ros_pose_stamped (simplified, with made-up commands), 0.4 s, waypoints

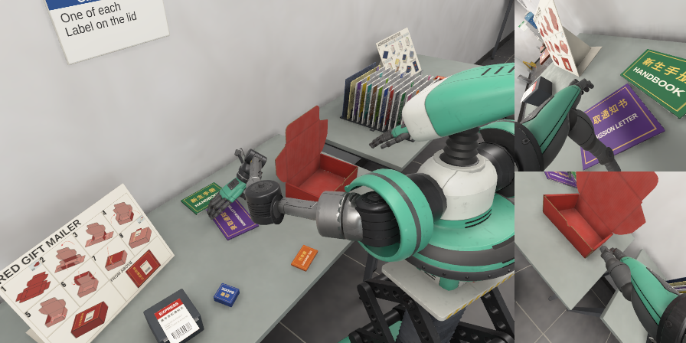R 445 -302 150, -5 -3 -100, 79 62 -6, 30, tips 55 104 74, 27 143 97, 5 154 102, -18 145 98, -40 123 85. L 606 354 49, 5 2 -100, 4 -100 -2, 96, tips 15 36 106, 21 -129 107, 4 -130 108, -12 -131 105, -31 -125 83. Base. Camera -343 677 930, 73 -34 -59, -46 -89 -6
right_pose: {position: {x: 0.4451, y: -0.3021, z: 0.1498}, orientation: {x: -0.438, y: -0.899, z: 0.027, w: 0.016}}
right_gripper: {position: 0.0296}
right_thumb: {thumb_x: 0.0553, thumb_y: 0.1038, thumb_z: 0.0742}
right_index: {index_x: 0.0268, index_y: 0.1432, index_z: 0.0967}
right_middle: {middle_x: 0.0045, middle_y: 0.1535, middle_z: 0.1021}
right_ring: {ring_x: -0.0178, ring_y: 0.1450, ring_z: 0.0977}
right_little: {little_x: -0.0403, little_y: 0.1227, little_z: 0.0852}
left_pose: {position: {x: 0.6059, y: 0.3541, z: 0.0491}, orientation: {x: -0.999, y: -0.019, z: -0.023, w: 0.012}}
left_gripper: {position: 0.0960}
left_thumb: {thumb_x: 0.0150, thumb_y: 0.0364, thumb_z: 0.1063}
left_index: {index_x: 0.0211, index_y: -0.1294, index_z: 0.1073}
left_middle: {middle_x: 0.0041, middle_y: -0.1304, middle_z: 0.1079}
left_ring: {ring_x: -0.0125, ring_y: -0.1308, ring_z: 0.1047}
left_little: {little_x: -0.0307, little_y: -0.1249, little_z: 0.0832}
base: {forward: 0.0000, left: 0.0000, turn_left: 0.000}

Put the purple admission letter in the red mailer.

right_pose: {position: {x: 0.4459, y: -0.3021, z: 0.1493}, orientation: {x: -0.438, y: -0.899, z: 0.027, w: 0.016}}
right_gripper: {position: 0.0292}
right_thumb: {thumb_x: 0.0554, thumb_y: 0.1038, thumb_z: 0.0742}
right_index: {index_x: 0.0269, index_y: 0.1429, index_z: 0.0969}
right_middle: {middle_x: 0.0045, middle_y: 0.1530, middle_z: 0.1022}
right_ring: {ring_x: -0.0177, ring_y: 0.1451, ring_z: 0.0976}
right_little: {little_x: -0.0403, little_y: 0.1224, little_z: 0.0855}
left_pose: {position: {x: 0.6067, y: 0.3559, z: 0.0250}, orientation: {x: -1.000, y: -0.018, z: -0.022, w: 0.013}}
left_thumb: {thumb_x: 0.0150, thumb_y: 0.0343, thumb_z: 0.1082}
left_index: {index_x: 0.0211, index_y: -0.1274, index_z: 0.1083}
left_middle: {middle_x: 0.0041, middle_y: -0.1284, middle_z: 0.1099}
left_ring: {ring_x: -0.0125, ring_y: -0.1288, ring_z: 0.1057}
left_little: {little_x: -0.0307, little_y: -0.1239, little_z: 0.0852}
